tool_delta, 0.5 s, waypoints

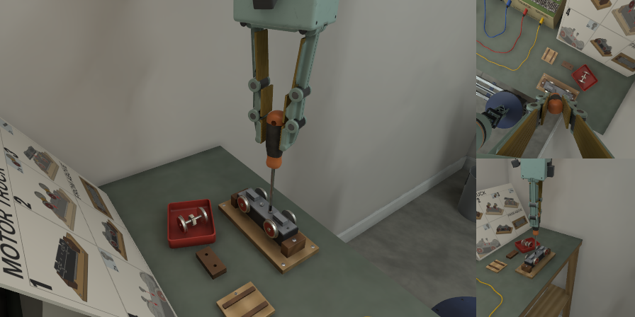R 62 247 474, -1 100 -2, -82 1 57, 31. Camera 477, 0 54 84, 100 0 0

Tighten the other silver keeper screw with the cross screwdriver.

R500499500502500407469
